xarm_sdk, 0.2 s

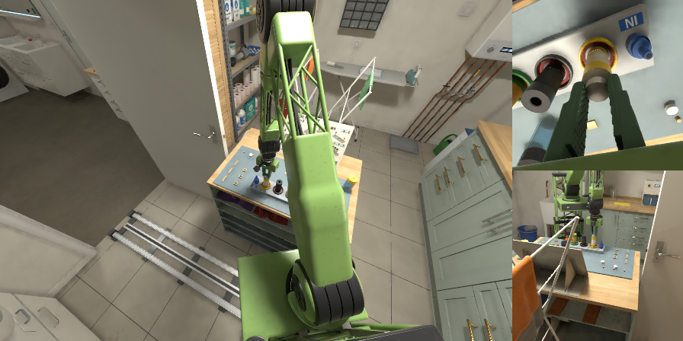R 622 40 972, 0 0 -100, 63 78 0, 22. Base. Head -8 50. Camera 16 184 1759, 64 -9 -77, -14 -99 0
arm.set_servo_cartesian([621.8, 40.0, 971.8, -179.9, 0.0, 141.0])
arm.set_gripper_position(180)
base.move(0.0, 0.0, 0.0)
head.move(-7.9, 49.9)

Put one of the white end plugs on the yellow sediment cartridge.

arm.set_servo_cartesian([621.8, 40.0, 962.8, -180.1, -0.1, 141.1])
arm.set_gripper_position(0)
base.move(-0.1, -0.2, 0.0)
head.move(-7.8, 50.0)
